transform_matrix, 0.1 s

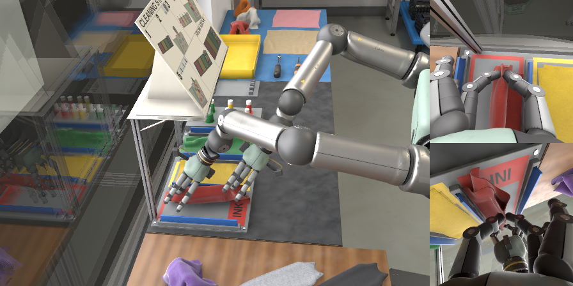R 632 139 94, 53 38 -76, -17 92 35, 0, tips 0 -3 143, 23 85 142, 0 14 147, -23 88 141. L 812 175 66, 59 20 -78, 18 -98 -11, 1, tips 0 11 144, 23 -86 141, 0 -7 145, -23 -87 141. Base. Camera 257 1256 1097, 29 -76 -58, -95 -31 -7
right matrix: -0.833 -0.168 0.527 0.632 0.055 0.923 0.381 0.139 -0.550 0.347 -0.759 0.094; gripper: 0.000; thumb: 0.000 -0.003 0.143; index: 0.023 0.085 0.142; middle: 0.000 0.014 0.147; ring: -0.023 0.088 0.141
left matrix: 0.786 0.183 0.591 0.812 0.076 -0.977 0.201 0.175 0.614 -0.113 -0.781 0.066; gripper: 0.001; thumb: 0.000 0.011 0.144; index: 0.023 -0.086 0.141; middle: 0.000 -0.007 0.145; ring: -0.023 -0.087 0.141
base: 0.000 0.000 0.000

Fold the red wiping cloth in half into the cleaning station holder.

right matrix: -0.833 -0.167 0.527 0.631 0.056 0.923 0.381 0.141 -0.550 0.347 -0.760 0.091; thumb: 0.000 -0.001 0.143; middle: 0.000 0.006 0.144; ring: -0.023 0.092 0.137
left matrix: 0.792 0.181 0.583 0.811 0.057 -0.973 0.224 0.178 0.607 -0.144 -0.781 0.063; gripper: 0.000; thumb: 0.000 0.009 0.143; index: 0.023 -0.085 0.141; middle: 0.000 -0.004 0.144; ring: -0.023 -0.086 0.140
